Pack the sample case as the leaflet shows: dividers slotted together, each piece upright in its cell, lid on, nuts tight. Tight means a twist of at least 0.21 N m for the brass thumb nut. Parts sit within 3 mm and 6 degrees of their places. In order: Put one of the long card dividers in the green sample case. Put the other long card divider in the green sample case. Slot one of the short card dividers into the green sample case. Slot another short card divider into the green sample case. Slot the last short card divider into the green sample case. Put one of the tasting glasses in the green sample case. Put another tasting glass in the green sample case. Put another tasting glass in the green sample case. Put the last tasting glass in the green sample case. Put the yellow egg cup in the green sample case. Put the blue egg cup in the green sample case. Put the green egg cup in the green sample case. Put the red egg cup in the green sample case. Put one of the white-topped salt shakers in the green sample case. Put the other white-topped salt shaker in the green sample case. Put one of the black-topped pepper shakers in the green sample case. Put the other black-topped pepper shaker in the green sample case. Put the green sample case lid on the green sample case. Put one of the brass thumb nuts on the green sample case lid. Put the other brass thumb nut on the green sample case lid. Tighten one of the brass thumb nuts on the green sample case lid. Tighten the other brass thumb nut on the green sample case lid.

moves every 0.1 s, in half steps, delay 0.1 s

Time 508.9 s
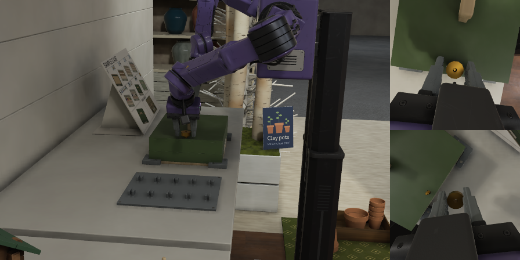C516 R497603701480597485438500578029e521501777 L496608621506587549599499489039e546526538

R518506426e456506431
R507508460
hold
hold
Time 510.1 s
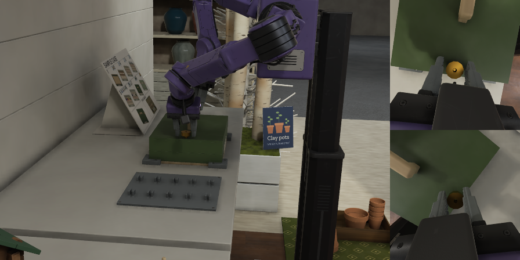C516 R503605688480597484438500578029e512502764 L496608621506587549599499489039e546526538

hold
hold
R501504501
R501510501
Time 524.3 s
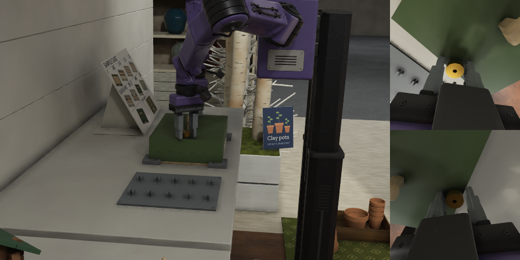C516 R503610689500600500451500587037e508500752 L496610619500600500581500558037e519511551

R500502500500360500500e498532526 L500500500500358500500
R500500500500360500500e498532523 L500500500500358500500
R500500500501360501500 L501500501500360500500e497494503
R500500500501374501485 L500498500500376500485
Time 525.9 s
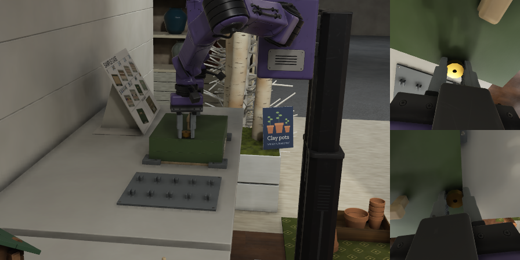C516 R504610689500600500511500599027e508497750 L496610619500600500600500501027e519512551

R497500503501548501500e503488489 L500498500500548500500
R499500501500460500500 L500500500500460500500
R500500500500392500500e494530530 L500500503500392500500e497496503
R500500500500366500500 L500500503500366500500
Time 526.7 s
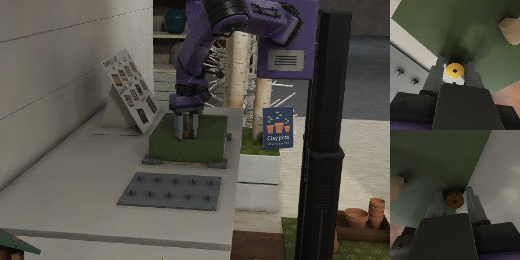C516 R503610689500600500452500588037e507500752 L496610619500600500581500558037e519511551

R501500501500360500500e498534526 L500500500500358500500e496494504
R500500500500360500500 L500500500500360500500
R500500500500360500500e501532523 L500500500500360500500e497494503
R500500500500366500500 L500500500500368500500
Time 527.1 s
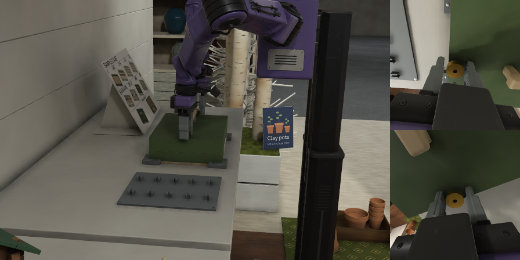C516 R503610689500600500403500523037e507505757 L496610619500600500511500599037e519510552

R500500500500404500500 L500500500500406500500
L500498500500450500500
hold
hold
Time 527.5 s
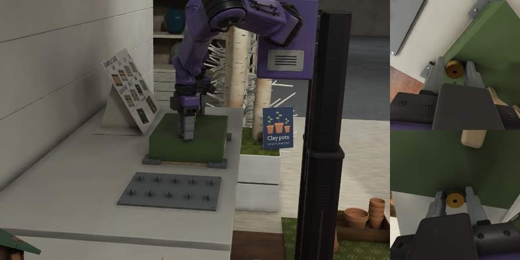C516 R503610689501600500404500472037e507509759 L496610619500600500461500592037e518509553

hold
R500500500500546500485e500496497 L501500501500546500485e503508494
R500500500500592500500 L501500501500592500500
R499500501501628501500e500478486 L501500499500628500500
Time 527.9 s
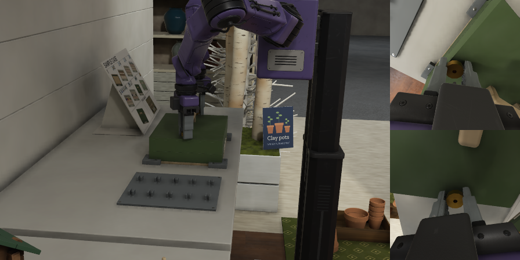C516 R504610689501600500403500476028e507508759 L496610619500600500465500594029e518509553

R499500501501638501500 L501500499500640500500
R499500501500642500492e501474482 L501500499500642500500e505510494
R499500501500642500500 L501500499499642499490
R499500501500642500500e502470477 L501500499499642499500e503512494
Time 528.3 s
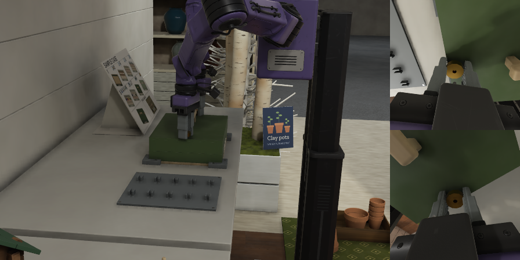C516 R504610689500600500419501559028e507504756 L496610620499600500550500587029e519510552

R499500501501642501500e502468474 L500500497499642499500
R499500501500642500500 L500500497499642499500
R499500501500642500500e505466469 L500500497499642499500
R499500501500642500500e506464467 L500500497500642500500
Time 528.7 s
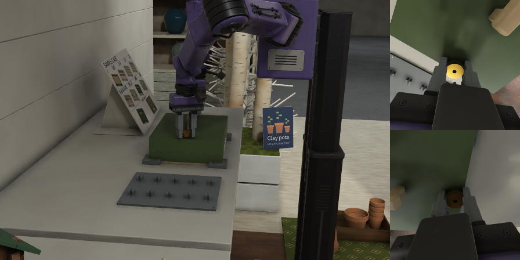C516 R504610689500600500479500598028e507499751 L496610620500600500595500532029e519512551

R499500501500628500510 L498500496500626500510
R499500501500550500509e503488489 L498500496499550501508
R499498501500462500500 L498500496497460500500
R500500500500392500500e494530530 L500500500500392500500e499496504
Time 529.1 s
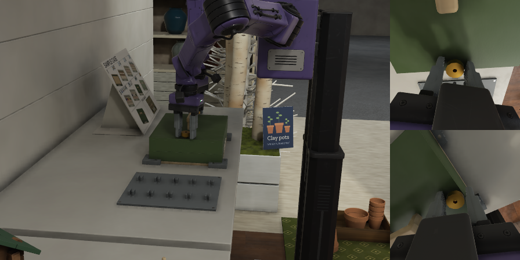C516 R503610689500600500545500590037e508494746 L496610619500600500594500466037e520513550

R500500503500366500500e494536533 L501500501500366500500
R500500503501360501500e495536534 L501500501500360500500
R500500500501360501500 L500500500500360500500
R501500499501360501500e497534527 L500500500500360500500e496494504
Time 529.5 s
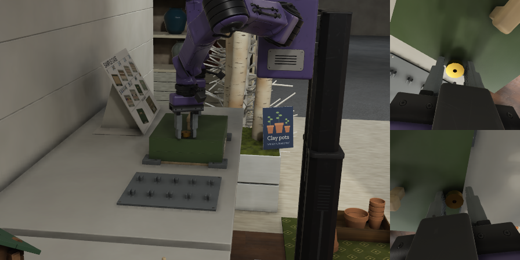C516 R503610689500600500471500596037e508499752 L496610619500600500591500541037e520512551

R501500499500360500500 L500500500500360500500
R500500500500360500500e499534527 L500500500500360500500
R500500500500360500500 L500500500500358500500
R499500501500360500500e499532521 L500500500500358500500e499494504
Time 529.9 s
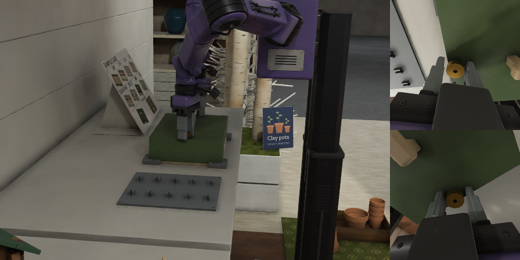C516 R504610689500600500414500552037e507504756 L496610619500600500541500591037e519510552

R500500500500374500485 L500500500500374500485
R500500500500452500500e500512508 L500500500500452500500
R500500500501540501500 L501500499500542500500
R500500500501608501500e498480484 L501500499500608500500e507510493
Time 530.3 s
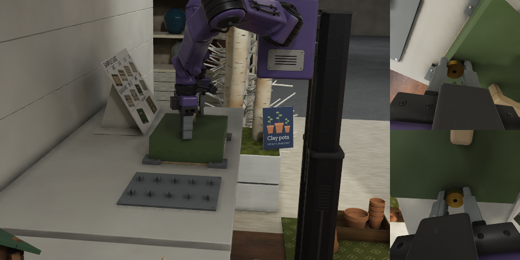C516 R504610689500600500401500488029e507508759 L496610619500600499476500597028e518509553

R500500500500634500500 L501500499500634500493
R499500499500640500490e501474482 L501500499500640500504e505512491
R499500499500640500500 L501500499500642500500
R497500500500640500500e501470476 L501500499499642499500e505510494
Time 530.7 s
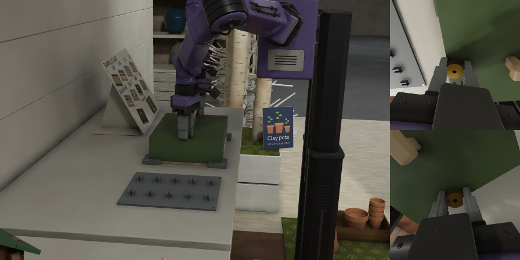C516 R504610689500600500414500551029e507504756 L496610619499600500540500592027e519510552

R497500500500642500500e502470474 L500500497499642499500
R497500500500642500500 L500500497499642499500
R497500500500642500500e505468472 L500500497499642499500
R496500502500640500500 L500500497499642499500
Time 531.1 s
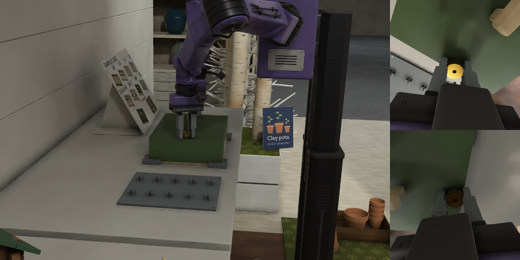C516 R504610689500600500480500598029e507499751 L496610620500600500595500532027e519512551

R496500502500626500510e506470473 L500500497499626499510
R497500503500548500508 L498500496500550500500e504502496
R497500503500460500500 L500500497500460500500
R501500501500392500500e495528528 L500500500500392500500e500498500
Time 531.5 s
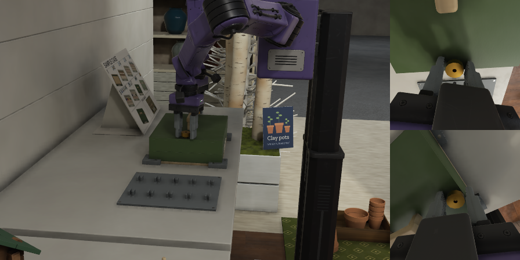C516 R503610689500600500548500588037e508494747 L496610619500600500593500464037e520512551

R500500500500366500500 L500498503500366500500
R500500500500360500500e495538534 L501500501500362500500e497496503
R500500500500360500500 L500500500500360500500
R500500500500360500500e497534530 L500500500500360500500e497496506
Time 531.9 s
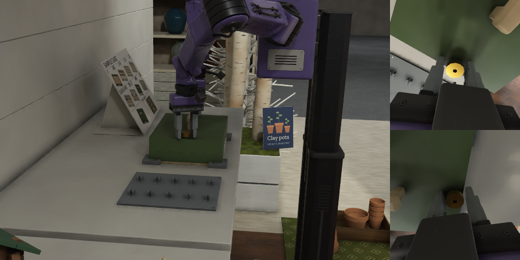C516 R503610689500600500471500596037e507499751 L496610619500600500591500541037e520512551

R500500500500360500500 L500498500500360500500
R500500500500360500500e499532524 L500500500500360500500e497494503
R500500500500360500500 L500500500500360500500
R500500500500360500500e501532523 L500500500500358500500e496494504
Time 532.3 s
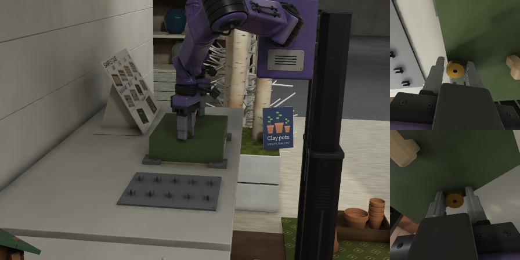C516 R503610689500600500410500543037e507504756 L496610619500600500532500595037e519510552

R500500500500366500500 L500500500500366500500
R501500501500404500500 L500500500500404500500
R500500500
hold
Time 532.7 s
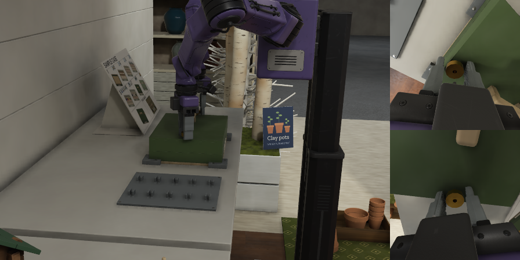C516 R503610689500600500403501474037e507509759 L496610619500600500463500593037e518509553

hold
hold
R500500500500546500485e501496499 L500500500500546500485e501508496
R500500500499592501500 L500500500500592500500
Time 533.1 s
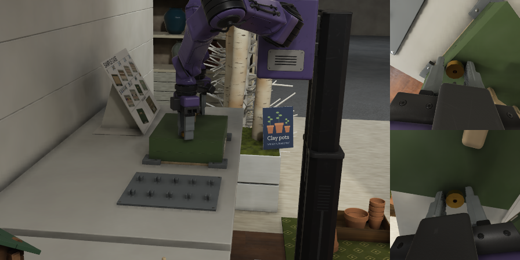C516 R503610689500600500404500471037e507509759 L496610619500600500460500592037e518509553

R500500500500628500500e500478486 L501500499500628500500e505512494
R500500500500638500500 L501500499500640500500
R499500499500642500500e499474480 L501500499500642500492e505510494
R497500500501642501493 L501500499499642499500
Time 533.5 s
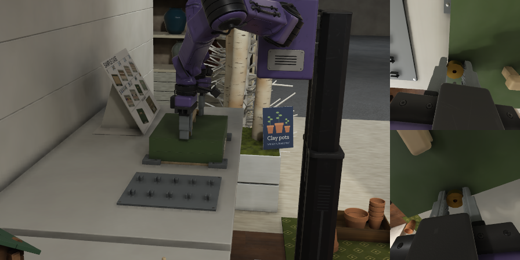C516 R504610689500600500405501532027e507506757 L496610619499600500520500598029e519510552

R497500500501642501504e501472476 L501500499499640499500e503510494
R497500500500640500500 L500500497499640499500
R497500500500640500500e503470473 L500500497499640499500e505512494
R497500500500640500500e505464469 L500500497499642499500
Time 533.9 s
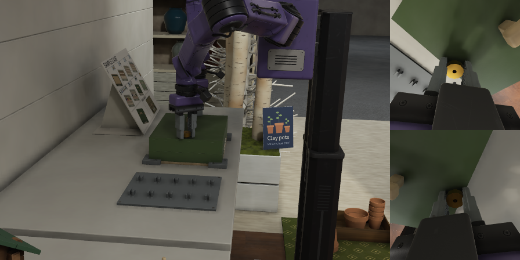C516 R504610689500600500460500592027e507501753 L496610620500600500586500551028e519511551

R496500502500642500500e506464467 L500500497499642499500
R496500502500626500510e506468470 L500500497500626500510
R497500503500550500500 L498500496500550500509
R500498500500460500500e497512511 L500500497500460500500
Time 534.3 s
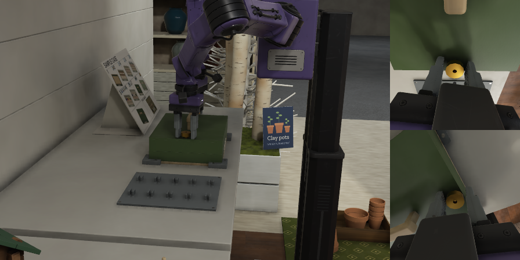C516 R503610689500600500546500589037e508495748 L496610619500600500594500465038e520513551

R503498500500392500500e495530528 L500498500500392500500
R501500501500366500500 L500498503500366500500
R500502503500360500500e495536531 L500500503499360499500e495492506
R500500500501360501500e497534530 L500500500499360499500
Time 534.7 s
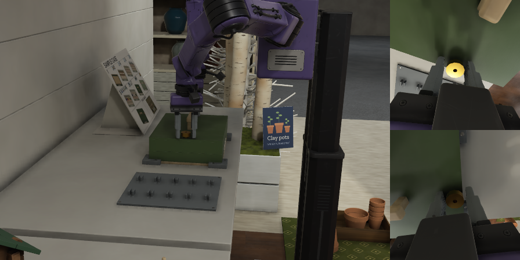C516 R504610689500600500491500600037e508498751 L496610619500600500598500521037e520512551

R500500500501360501500 L501500499500358500500
R500500500501360501500e498532526 L500500500500358500500
R500500500500358500500 L500500500500360500500e497492503
R500500500500358500500 L500500500500360500500
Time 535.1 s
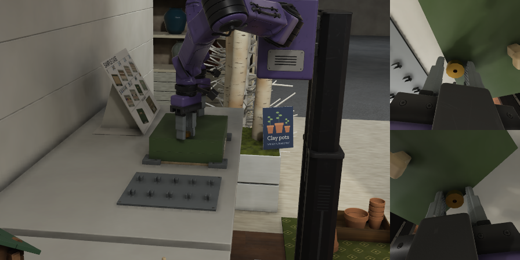C516 R504610689500600500421500561037e507503755 L496610619500600500550500587037e519511552

R500500500500360500500e501528520 L500500500500360500500e497494503
R500500500500376500485 L500500500500374500484
R500500500500452500500e500512506 L500500500500452500500
R500500500500540500500 L500500500500540500500
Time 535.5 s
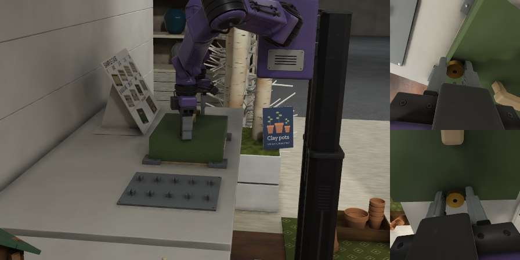C516 R504610689500600500400500494037e507509759 L496610619500600500482500598030e518509552

R500500500500608500500e500480486 L501500499500608500500e505510494
R499500501500634500500 L501500499500634500500
R499500501500642500500e499474480 L501500499500640500491e507512493
R497500500500642500490 L501500499500642500500
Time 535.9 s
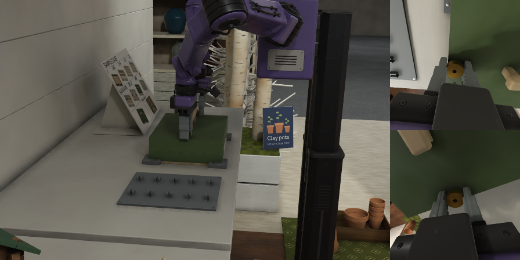C516 R504610689500600499409500541029e507506757 L496610619500600500530500595029e519510552

R497500500500642500500e501472476 L501500499500642500500e505510494
R497500500500642500500e502470474 L500500497499642499500
R497500500500642500500 L500500497499642499500
R496500502500642500500e505468472 L500500497500642500500e504508496
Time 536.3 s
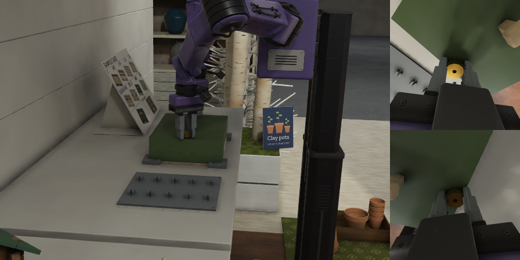C516 R504610689500600500460500592029e507501753 L496610620500600500586500551029e519511551

R496500502500642500500 L500500497500642500500
R497500503500628500510e506470473 L500500497500626500510e505510494
R497500503500550500508 L500500497499550501508
R497500503500460500500e498512514 L499500499499460501500
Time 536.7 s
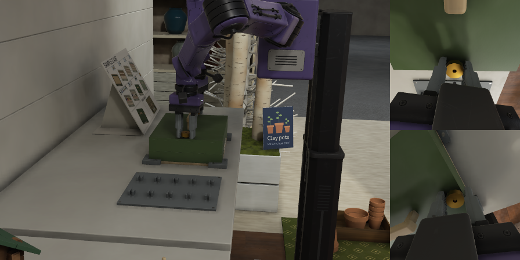C516 R504610689500600500539500592034e508495748 L496610619500600501596500472030e520512551

R500500500500392500500e495530528 L499498501499392501500e496496502
R500500500500366500500 L499498501500366500500
R500500500500362500500e495536531 L500500500500360500500
R500500500500360500500 L501500499500360500500
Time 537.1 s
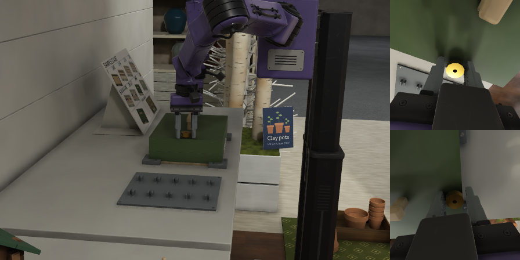C516 R503610689500600500501500600037e508498751 L496610619500600500599500511036e520512551

R500500500500360500500e498534528 L501500499500360500500e497494503
R500500500500360500500e499532524 L500500500500360500500
R501500501500360500500 L500500500500360500500
R500500500501360501500e499530521 L500500500500358500500
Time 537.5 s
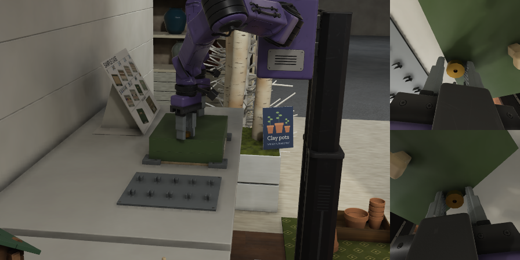C516 R503610689500600500420500561037e507504756 L496610619500600500551500586036e519511552

R500500500501358501500 L500500500500358500500
R500500500500366500500e499530518 L501500501501366501500e499494504
R500500500500406500500 L499500501501406501500
R500500500500450500500
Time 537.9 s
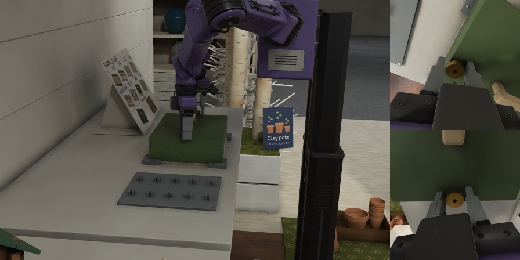C516 R503610689500600500401500484037e507509759 L496610619500600500472500596036e518509553

L500500500500484500500
hold
hold
hold
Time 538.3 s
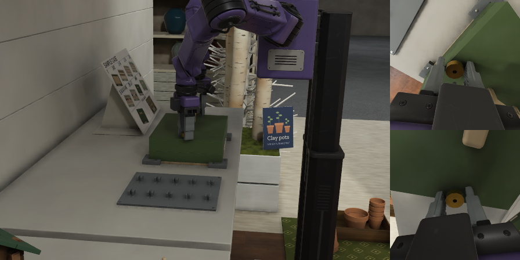C516 R503610689500600500404500471037e507510760 L496610619500600500460500591036e518509553

R501500501500548500485e500492494 L500498500500548500485
R501500501500594500500 L500498500500594500500
R500500500500630500500e500476483 L501500499500630500500e505510494
R499500499500638500500 L501500499500638500500
